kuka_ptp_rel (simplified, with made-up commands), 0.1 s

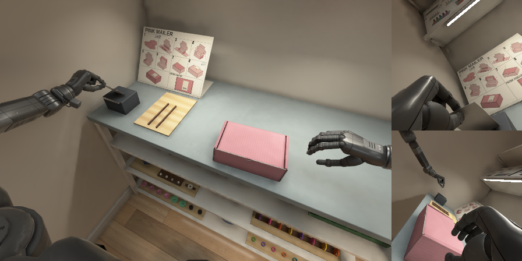R joints 56 53 -58 81 143 -59 -82, 499 -173 988, 10 61 -79, 12 78 62, 30, tips 15 24 124, 21 69 126, 4 69 125, -12 70 122, -27 72 109. L joints 71 83 -94 61 47 30 53, 540 661 1018, 76 -5 -64, -64 -7 -76, 0, tips 15 -43 123, 17 -52 125, 7 -45 63, -10 -41 57, -22 -42 51. Torso joints 318. Base. Head 23 44. Camera 79 33 1412, 65 28 -71, 38 -92 -1

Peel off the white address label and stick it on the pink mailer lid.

R: GRIP(30.3)
L: PTP_REL {A1 1.12, A2 1.61, A3 0.44, A4 1.84, A5 -2.31, A6 -1.11, A7 1.84}
